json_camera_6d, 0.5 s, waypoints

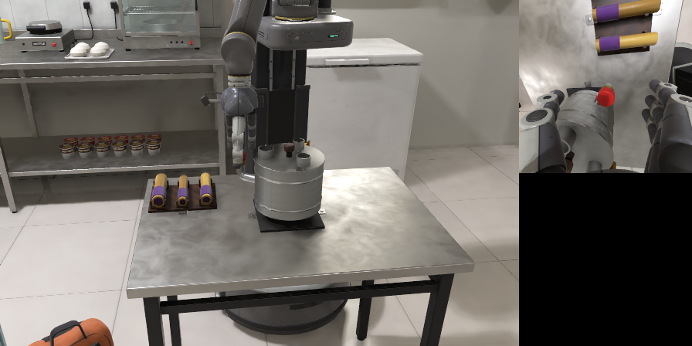R -54 -62 1289, -1 95 32, 2 -32 95, 146, tips 0 -86 177, 30 83 179, 0 83 179, -30 84 179. Camera 663, 0 -90 -43
{"arm": {"position": [-0.054, -0.062, 1.289], "rotation": [-1.000, -0.014, 0.017, 0.021, -0.325, 0.946], "gripper": 0.146, "thumb": [0.000, -0.086, 0.177], "index": [0.030, 0.083, 0.179], "middle": [0.000, 0.083, 0.179], "ring": [-0.030, 0.084, 0.179]}}

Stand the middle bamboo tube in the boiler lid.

{"arm": {"position": [-0.061, -0.120, 1.313], "rotation": [-0.967, 0.068, -0.244, -0.253, -0.322, 0.912], "gripper": 0.111, "thumb": [0.000, -0.071, 0.176], "index": [0.030, 0.061, 0.178], "middle": [0.000, 0.061, 0.178], "ring": [-0.030, 0.060, 0.178]}}
